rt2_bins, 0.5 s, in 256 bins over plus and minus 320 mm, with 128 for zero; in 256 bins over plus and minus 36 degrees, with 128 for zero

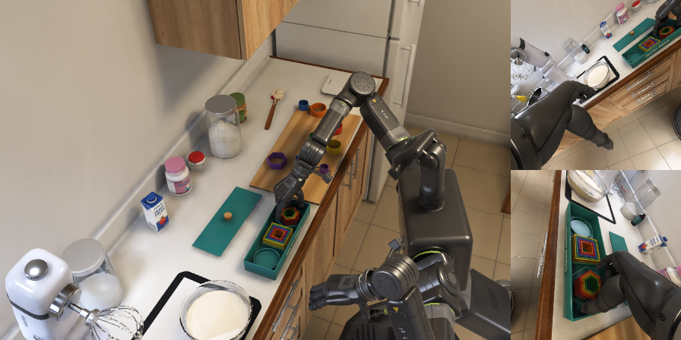R 450 -121 51, 0 0 -100, 77 64 0, 55, tips 15 -1 125, 15 94 126, 6 43 74, -10 41 64, -21 39 58. L 303 374 283, 0 0 -100, -94 34 0, 96, tips 15 12 123, 21 -106 124, 4 -106 125, -13 -107 122, -28 -104 102. Base. Camera 372 1023 1331, 11 -72 -69, -99 -10 -6

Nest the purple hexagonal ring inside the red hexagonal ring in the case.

0 134 103 148 128 128 119 110 128 128 128 128 128 128 128 128 128 128 128 128 128 128 128 128 128 128 128 128 128 0 128 128 128 128 128 128 128 128 128 128 128 128 128 128 128 128 128 128
